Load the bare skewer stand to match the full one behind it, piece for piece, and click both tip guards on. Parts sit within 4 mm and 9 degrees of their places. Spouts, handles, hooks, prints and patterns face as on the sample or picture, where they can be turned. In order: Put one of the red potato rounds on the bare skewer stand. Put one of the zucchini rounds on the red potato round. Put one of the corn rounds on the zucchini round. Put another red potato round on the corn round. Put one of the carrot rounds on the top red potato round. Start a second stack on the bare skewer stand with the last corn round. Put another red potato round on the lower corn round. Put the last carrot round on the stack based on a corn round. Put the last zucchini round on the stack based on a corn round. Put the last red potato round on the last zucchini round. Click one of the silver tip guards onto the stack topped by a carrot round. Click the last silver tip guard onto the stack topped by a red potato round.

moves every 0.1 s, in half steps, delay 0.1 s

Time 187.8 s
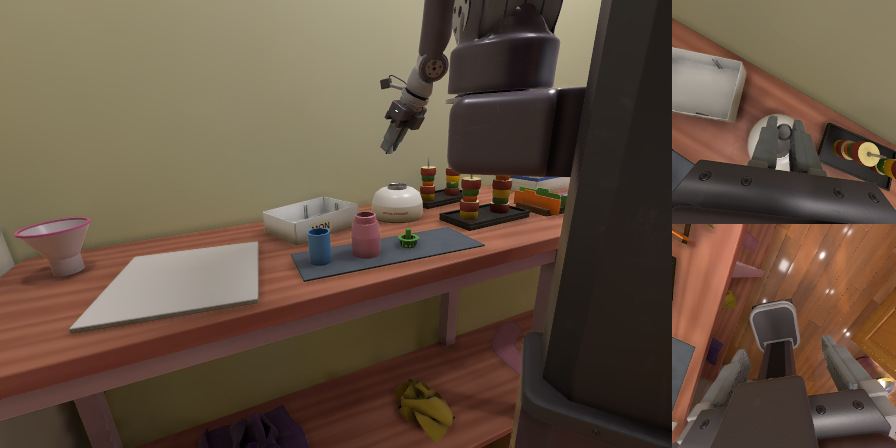C519 R656511389500600499588500452094e644400347 L537524480464584541576500565019e556415419

L606504550501522498500
L606506550501520498500
L603504547501518498500
L597504545501516498500
L579504536
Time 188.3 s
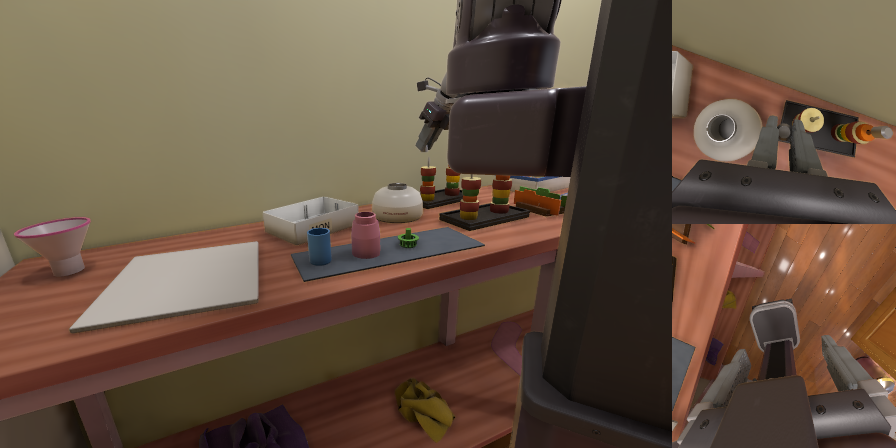C519 R656511389500600500588500452094e644400347 L562526491471584546585501553019e569420425

L557502525
L530500514
hold
hold
hold
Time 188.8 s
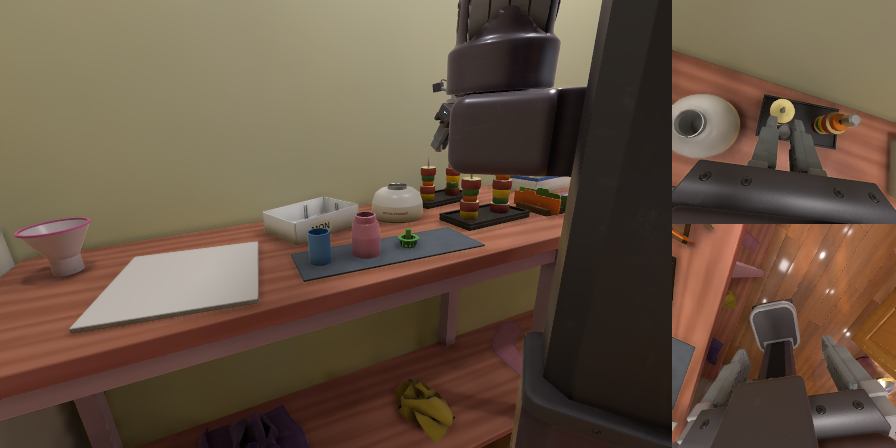C519 R656511389500600499588500452094e644400347 L575527497473584548587500549019e576424428

L500498497
hold
L495498506
L484500523
L478504534
L478510536
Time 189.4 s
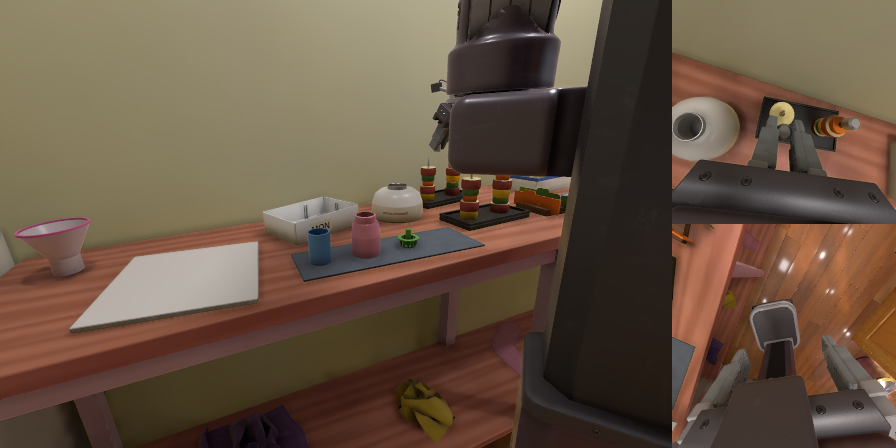C519 R656511389500600499588500452094e644400347 L574527499473584548587500549019e575424429

L483512527
L491516511
L497520500
L501522498
L501522498
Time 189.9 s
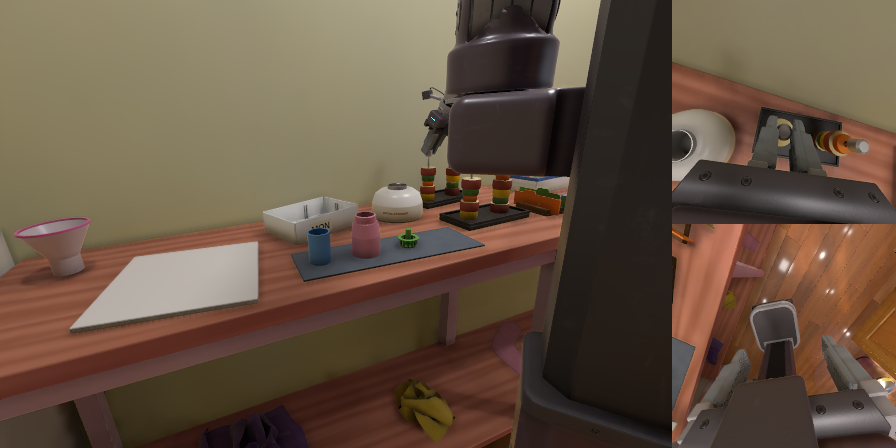C519 R656511389500600499588500452094e644400347 L570532506473584547587500549019e573430434

L500522497
L500522497
L500530497
L500534497
hold
